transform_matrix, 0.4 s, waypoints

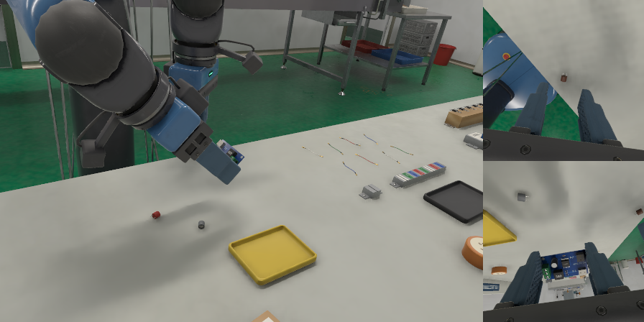R 554 -37 77, 0 71 -71, -100 0 0, 54. L 417 0 48, 0 1 -100, 68 -74 0, 40. Camera 937 -281 328, -70 53 -48, 55 83 11
right matrix: -0.001 -1.000 0.001 0.554 -0.709 0.001 0.705 -0.037 -0.705 0.000 -0.709 0.077; gripper: 0.054
left matrix: 0.736 0.677 0.001 0.417 0.677 -0.736 0.008 0.000 0.006 -0.005 -1.000 0.048; gripper: 0.040

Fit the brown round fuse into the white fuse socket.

right matrix: -0.002 -1.000 0.001 0.554 -0.711 0.002 0.703 -0.037 -0.703 0.001 -0.711 0.076; gripper: 0.044
left matrix: 0.736 0.677 0.000 0.415 0.677 -0.736 0.001 -0.003 0.000 -0.001 -1.000 0.035
